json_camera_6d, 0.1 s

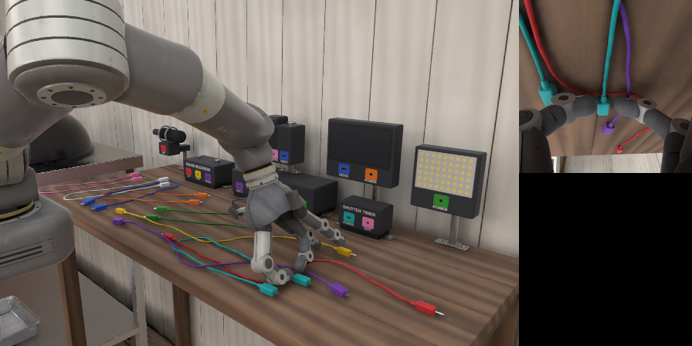R 64 185 790, 33 94 7, 63 -27 72, 20, tips 0 -23 158, 30 123 159, 0 21 160, -30 124 157. Base. Camera 392, 0 -97 -25
{"arm": {"position": [0.064, 0.185, 0.790], "rotation": [-0.703, 0.190, 0.686, 0.633, -0.274, 0.724], "gripper": 0.020, "thumb": [0.000, -0.023, 0.158], "index": [0.030, 0.123, 0.159], "middle": [0.000, 0.021, 0.160], "ring": [-0.030, 0.124, 0.157]}, "base": [0.000, 0.000, 0.000]}

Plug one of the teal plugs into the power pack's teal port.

{"arm": {"position": [0.064, 0.187, 0.790], "rotation": [-0.702, 0.190, 0.686, 0.633, -0.274, 0.724], "gripper": 0.020, "thumb": [0.000, -0.023, 0.158], "index": [0.030, 0.125, 0.157], "middle": [0.000, 0.020, 0.160], "ring": [-0.030, 0.125, 0.157]}, "base": [0.000, 0.000, 0.000]}
